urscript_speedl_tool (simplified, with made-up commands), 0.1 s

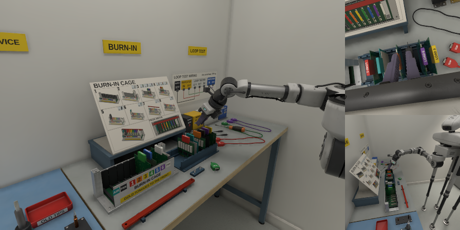R 134 291 839, -41 81 42, 72 0 70, 15. Base. Camera 1311, 0 29 96, 100 -1 0

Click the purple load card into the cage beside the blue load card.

speedl(in_tool([-0.031, 0.091, 0.035, 0.00, 0.00, 0.00]), a=5)
rq_move(220)
set_base([0.000, 0.000, 0.00])
